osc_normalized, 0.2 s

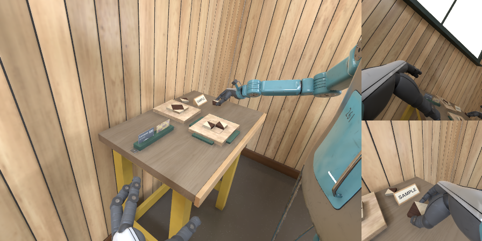R 486 -571 58, 66 18 -73, 26 -96 0, 25, tips 15 18 124, 15 72 125, 7 45 63. L 426 243 199, 6 -99 -12, -95 -2 -32, 96, tips 15 12 123, 21 -106 124, 4 -106 125. Base. Camera 344 433 476, 29 -82 -49, -93 -37 8

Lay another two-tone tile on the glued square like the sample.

[-0.003, 0.169, 0.018, 0.008, 0.005, 0.232, 0.80, 0.000, 0.000, 0.000, 0.000, 0.000, 0.000, 0.000, 0.000, 0.000, 0.000, 0.000, 0.000, 0.000, 0.000, 0.000, -1.00, 0.000, 0.000, 0.000, 0.000, 0.000, 0.000, 0.000, 0.000, 0.000, 0.000, 0.000, 0.000]
